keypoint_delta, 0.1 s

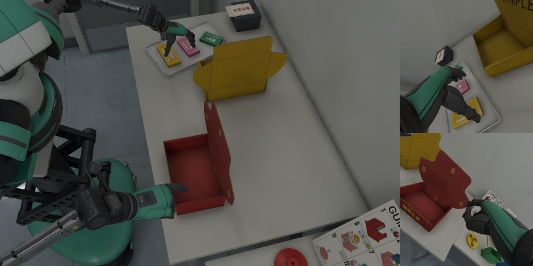R -88 812 307, 18 98 8, 90 -20 39, 0, tips 32 78 95, 29 110 121, 5 40 64, -10 37 59, -22 38 55. L -82 958 1015, 1 100 1, -89 1 -45, 96, tips 15 12 123, 22 -106 124, 4 -106 126, -13 -106 122, -28 -103 103. Base. Camera 1842, 0 84 54, 100 0 0

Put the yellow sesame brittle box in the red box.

R500500500t500500500i500500500m500499500r500500500l501500500 L489509512504500502495500498t500495502i499507502m500504500r500503499l500502501 B500500500
